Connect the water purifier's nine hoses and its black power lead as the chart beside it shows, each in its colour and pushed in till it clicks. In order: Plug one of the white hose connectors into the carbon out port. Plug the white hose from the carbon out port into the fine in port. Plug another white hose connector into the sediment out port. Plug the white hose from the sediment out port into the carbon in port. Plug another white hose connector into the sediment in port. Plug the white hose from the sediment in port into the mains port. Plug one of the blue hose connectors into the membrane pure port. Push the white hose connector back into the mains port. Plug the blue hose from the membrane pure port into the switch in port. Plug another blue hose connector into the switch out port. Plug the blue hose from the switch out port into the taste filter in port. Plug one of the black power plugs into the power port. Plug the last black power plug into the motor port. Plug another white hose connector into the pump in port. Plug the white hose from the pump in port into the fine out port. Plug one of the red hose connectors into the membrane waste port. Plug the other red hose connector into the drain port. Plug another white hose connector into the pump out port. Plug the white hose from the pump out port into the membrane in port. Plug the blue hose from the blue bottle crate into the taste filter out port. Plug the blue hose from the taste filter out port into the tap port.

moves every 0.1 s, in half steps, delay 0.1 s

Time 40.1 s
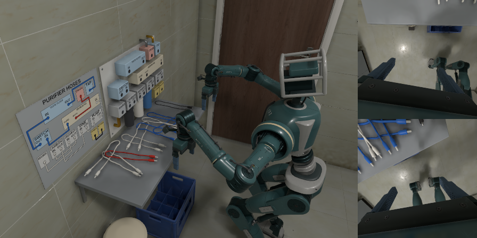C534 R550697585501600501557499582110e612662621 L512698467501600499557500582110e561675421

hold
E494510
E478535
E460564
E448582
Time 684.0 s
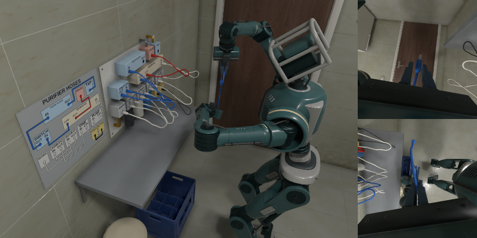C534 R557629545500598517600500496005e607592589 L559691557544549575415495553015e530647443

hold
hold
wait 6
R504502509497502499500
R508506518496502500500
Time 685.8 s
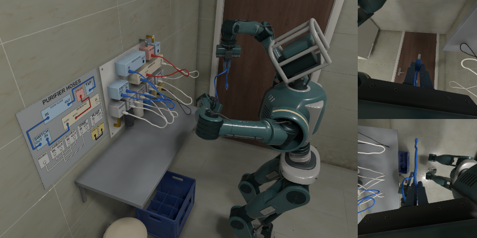C534 R563634559500600501600500492005e614598607 L558685554542563565418496557013e532635444

R518512542486502502500e537522550 L493458479473506518500
R518512542486504502500e539522546 L493458479473506518500
R518512542485504500500 L491458480473508518500
R516514543485504500500 L491456480473508518500
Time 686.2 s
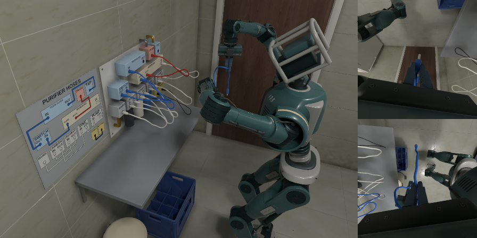C534 R567636569499599488599500489005e624604620 L556675548534582546421498562013e538617449

R515516539486504502500 L492456482473508518500
R514516533484504503500 L492456482476508519500
R513516529483502501500 L490456482476508519500
R510518528483502501500 L488456483476510521500
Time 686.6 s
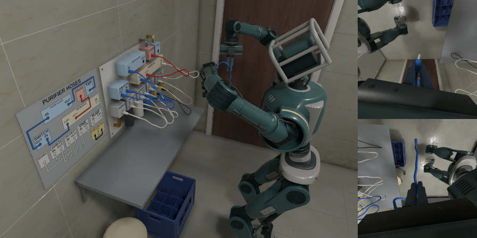C534 R570640577497597476599499487005e630612629 L553666544524593528425499567013e543607454

R508520523482504503500 L488456483476510521500e532456530
R505520517482504503500 L488456483476510521500
R504520514484504503500 L489456485476512521500
R502522510483504501500 L486456487479514522500
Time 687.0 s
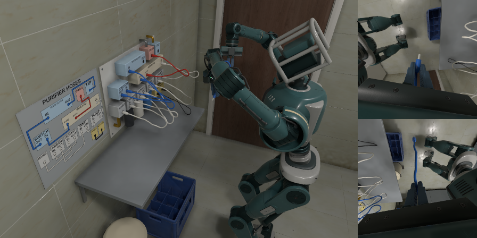C534 R571643581495594465599500485005e635617633 L551657541512599512430500572013e548600459

R501522506482504503500 L486456488482514523500
R499522503482504503500 L486456488482514523500
R498522501482504503500 L487454490480514524500
R497522497482504503500 L485454491482514523500e537474525
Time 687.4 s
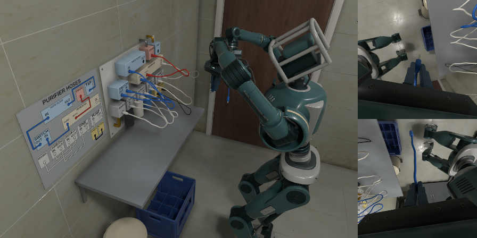C534 R571649582491587452598500482005e640626638 L548646538493600495439500579013e556593466

R495522493482504503500 L485454491482514525500
R493520490484504503500 L485452491484514524500
R489520479484504503500 L484452494484514524500
R484518468484502503500e499508503 L482452495485516526500
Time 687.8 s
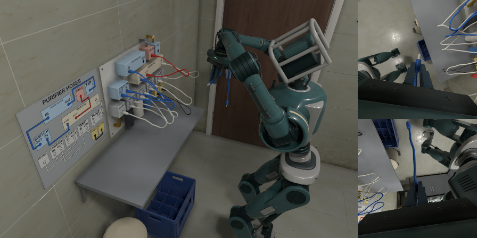C534 R570653581489581443598499480005e642630639 L545637537477596486447500585013e561590469

R482516462485502504500 L483452496487518525500
R482512458486502504500 L484450498489518524500
R481508456488502503500 L483450501489520524500
R478506455490502502500 L482448503489520524500
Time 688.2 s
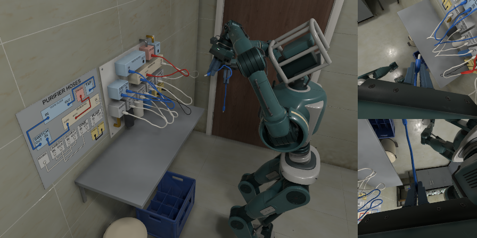C534 R566656572486574434598499478005e641631639 L541627536458589481458500591013e567586472

R478504455493500503500 L481448506491522524500e525484502
R481504456494500502500 L482448510492524523500e523486499
R482502458494500502500 L483450512494524522500e517490495
R483502461494500501500 L481450512496524521500e514492492
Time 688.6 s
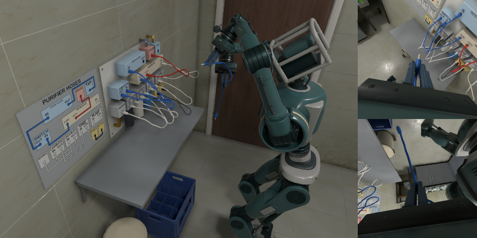C534 R562657562485570431598500478005e635631638 L537616538441579484474501597013e572584473

R486502467 L482452514497524519500e511492491
R488502472496502502500 L486454513498522516500e509494490
R491502480 L489466509499518513500
R494500485498500501500 L492476508500512511500
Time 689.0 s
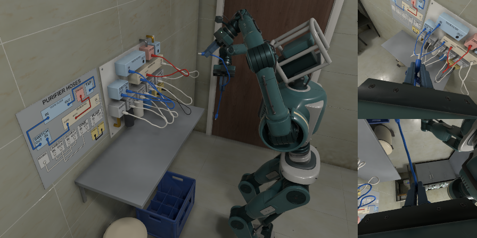C534 R559657555484568428598500478005e629630636 L533605541428569494492500600013e575582470

R495500489 L495486504499506507500
R498500494498500501500 L497494503499504503500
R499500498
L500500500
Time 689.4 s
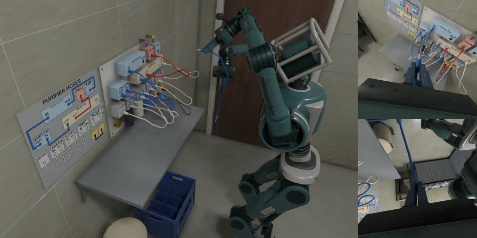C534 R558657554484567428598500478005e628630636 L532603542426567497496500600013e575582470

hold
hold
hold
hold
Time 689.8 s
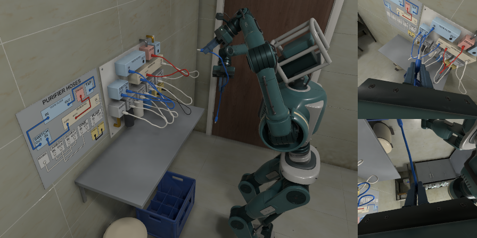C534 R558657554484567428598500478005e628630636 L533603542426567497496500600013e575582470

hold
hold
hold
hold
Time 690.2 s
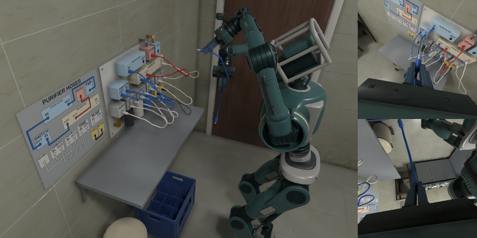C534 R558657554484567428598500478005e628630636 L532603542426567497496500600013e575582470

hold
hold
hold
hold
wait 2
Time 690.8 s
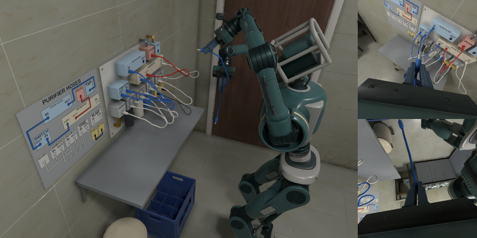C534 R558657554484567428598500478005e628630636 L533603542426567497496500600013e575582470

hold
hold
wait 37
R500500500500500500523
hold
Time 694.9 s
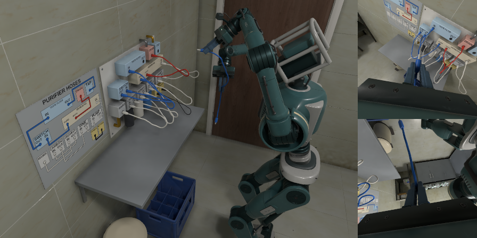C534 R558657554484567428598500478005e628630636 L533603542426567497496500600013e575582470

hold
hold
hold
hold
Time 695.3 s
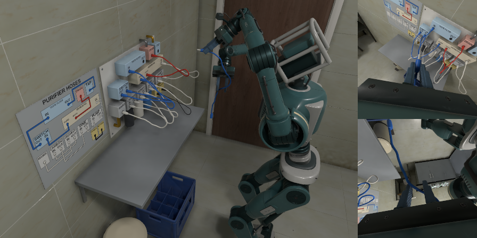C534 R558657554484567428598500478028e628630636 L533603542426567497496500600013e575582470

hold
hold
R502500504
R508494518
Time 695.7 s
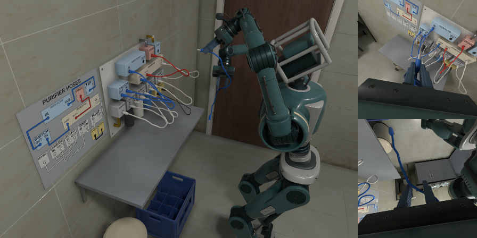C534 R558657554484567428598500478028e628630636 L532603542426567497496500600013e575582470

R514488533
R519482549
R524484555
R524496560e544512511
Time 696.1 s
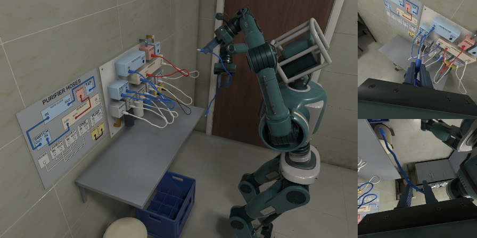C534 R562655562484567428598500478028e635632639 L532603542426567497496500600013e575582470

R519516559499500498500e542516510
R512546549
R505570537
R501580528500498500500
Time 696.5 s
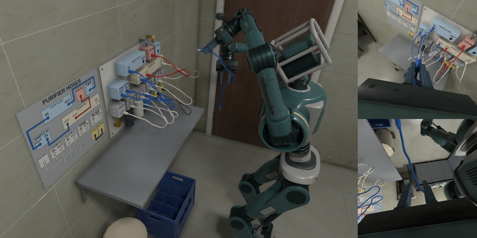C534 R565661573484567428598499478028e643637641 L533603542426567497496500600013e575582470

R497584523
R497586523
R497584523500500500500
R499580522e501520502
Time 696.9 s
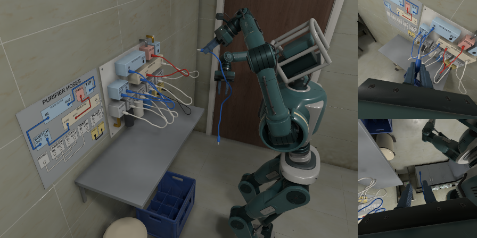C534 R564677578484567428598500479028e644643642 L533603542426567497496500600013e575582470

R498572520e501518502
R499556513e498514501
R499540509
R499522507
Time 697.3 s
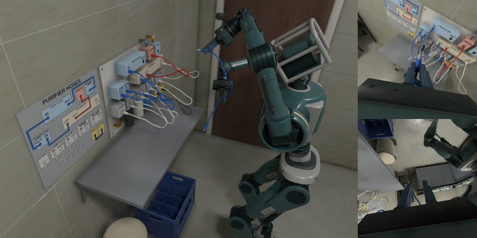C534 R564692582485567427598499479028e644647643 L533603542426567497496501600013e575582470

R500510504
R500504500
R500502500
hold
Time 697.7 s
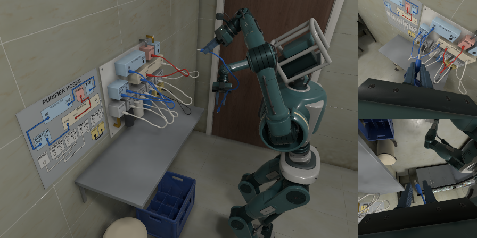C534 R564695583484567428598500478028e644648643 L533603542426567497496500600013e575582470

R500500500498500501500
hold
hold
hold
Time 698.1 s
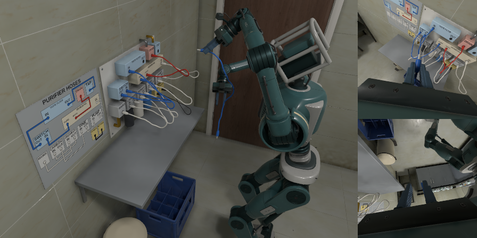C534 R564695583484567427598500479028e644648643 L533603542426567497496500600013e575582470

hold
hold
hold
hold
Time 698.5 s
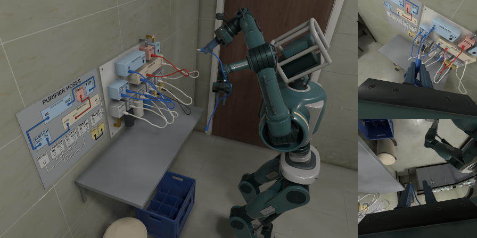C534 R564695583484567427598500478028e644648643 L532603542426567497496500600013e575582470

hold
hold
hold
hold
